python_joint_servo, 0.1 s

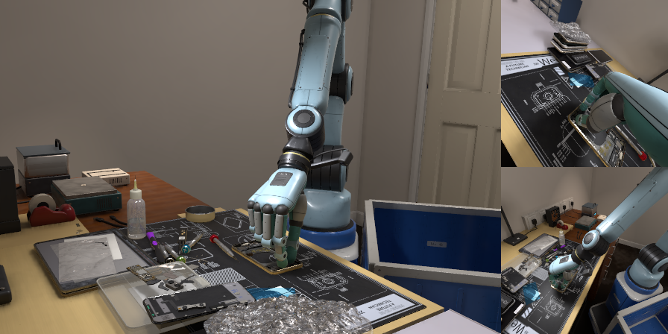R joints -87 -19 39 119 89 -7 -72, 283 504 21, -7 11 -99, 36 93 8, 2, tips 18 42 148, 19 71 150, 7 52 88, -11 47 78, -26 46 71. Camera 180 1314 361, 21 -96 -21, -98 -21 2
arm.servo_j([-1.510, -0.334, 0.676, 2.078, 1.550, -0.121, -1.260])
arm.gripper.move(0.002)
arm.move_thumb(0.018, 0.042, 0.148)
arm.move_index(0.019, 0.071, 0.150)
arm.move_middle(0.007, 0.052, 0.088)
arm.move_ring(-0.011, 0.047, 0.078)
arm.move_little(-0.026, 0.046, 0.071)

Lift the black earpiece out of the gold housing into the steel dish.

arm.servo_j([-1.502, -0.289, 0.617, 2.105, 1.569, -0.110, -1.280])
arm.move_thumb(0.018, 0.042, 0.149)
arm.move_index(0.019, 0.071, 0.149)
arm.move_middle(0.007, 0.052, 0.089)
arm.move_little(-0.025, 0.046, 0.071)
